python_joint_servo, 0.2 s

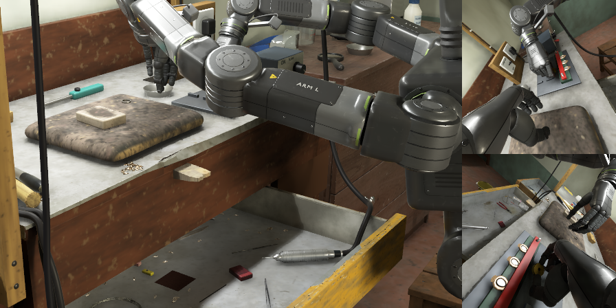R joints 109 35 -91 67 125 -74 -54, 599 -147 938, -1 0 -100, 11 99 0, 10, tips 17 28 106, 18 63 107, 7 44 71, -10 40 64, -21 39 57. L joints 107 8 -67 37 103 -86 -47, 651 28 1008, 0 0 -100, -20 98 0, 39, tips 15 -20 124, 21 -74 126, 4 -75 125, -13 -75 122, -28 -76 110. Torso joints 180. Base. Camera -160 1397 1458, 40 -84 -36, -90 -44 2
right.servo_j([1.905, 0.608, -1.593, 1.162, 2.182, -1.296, -0.944])
right.gripper.move(0.010)
right.move_thumb(0.017, 0.028, 0.106)
right.move_index(0.018, 0.063, 0.107)
right.move_middle(0.007, 0.044, 0.071)
right.move_ring(-0.010, 0.040, 0.064)
right.move_little(-0.021, 0.039, 0.057)
left.servo_j([1.876, 0.142, -1.173, 0.647, 1.801, -1.496, -0.815])
left.gripper.move(0.039)
left.move_thumb(0.015, -0.020, 0.124)
left.move_index(0.021, -0.074, 0.126)
left.move_middle(0.004, -0.075, 0.125)
left.move_ring(-0.013, -0.075, 0.122)
left.move_little(-0.028, -0.076, 0.110)
torso.move(0.180)
base.move(0.000, 0.000, 0.000)

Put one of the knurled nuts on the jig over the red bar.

right.servo_j([1.983, 0.596, -1.612, 1.164, 2.202, -1.310, -0.876])
right.gripper.move(0.000)
right.move_thumb(0.017, 0.035, 0.104)
right.move_index(0.019, 0.055, 0.105)
right.move_middle(0.007, 0.044, 0.068)
right.move_ring(-0.010, 0.040, 0.061)
right.move_little(-0.020, 0.039, 0.055)
left.servo_j([1.876, 0.143, -1.173, 0.650, 1.801, -1.495, -0.813])
left.move_middle(0.004, -0.074, 0.125)
